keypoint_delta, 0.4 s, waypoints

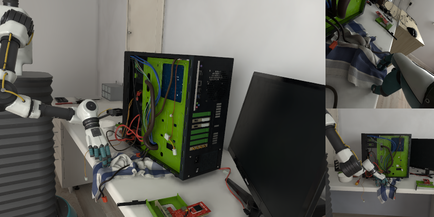R -213 432 920, 10 99 3, 51 -2 -86, 51, tips 15 14 124, 24 80 126, 6 80 125, -10 41 66, -22 39 60. Camera 1188, 1 21 98, 100 -6 0

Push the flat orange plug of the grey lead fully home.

R499501500506500490493501512t500506500i499491500m500493501r500500499l501501499
